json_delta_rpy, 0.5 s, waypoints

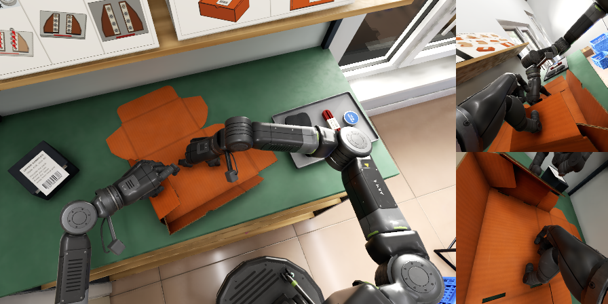R 578 -63 849, 2 -1 -100, 59 81 1, 30, tips 14 16 107, 16 78 107, 6 43 74, -10 40 66, -22 39 60. L 554 41 965, 0 -59 -81, -1 81 -59, 29, tips 16 -17 107, 16 -78 108, 6 -44 74, -10 -40 66, -21 -39 59. Base. Camera 308 65 1652, 29 -26 -92, -61 -79 3

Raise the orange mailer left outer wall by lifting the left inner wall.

{"right": {"position": {"x": -0.7, "y": -0.6, "z": -19.3}, "rotation": {"roll": 0.2, "pitch": 0.6, "yaw": 0.0}, "grip": 0.29, "thumb": {"thumb_x": 3.7, "thumb_y": 1.4, "thumb_z": 2.9}, "index": {"index_x": -1.0, "index_y": -1.0, "index_z": 1.0}, "middle": {"middle_x": 0.0, "middle_y": 0.0, "middle_z": 0.1}, "ring": {"ring_x": 0.0, "ring_y": 0.4, "ring_z": -0.8}, "little": {"little_x": 0.2, "little_y": 0.1, "little_z": 0.0}}, "left": {"position": {"x": 7.6, "y": 50.8, "z": 12.1}, "rotation": {"roll": 2.3, "pitch": -0.3, "yaw": 0.5}, "grip": 0.31, "thumb": {"thumb_x": 0.2, "thumb_y": 0.9, "thumb_z": -0.4}, "index": {"index_x": -0.2, "index_y": -0.1, "index_z": 0.0}, "middle": {"middle_x": 0.0, "middle_y": 0.0, "middle_z": -0.7}, "ring": {"ring_x": -0.1, "ring_y": -0.1, "ring_z": -0.7}, "little": {"little_x": 0.8, "little_y": 0.3, "little_z": -0.1}}, "base": {"forward": 0.0, "left": -0.1, "turn_left": 0.0}}
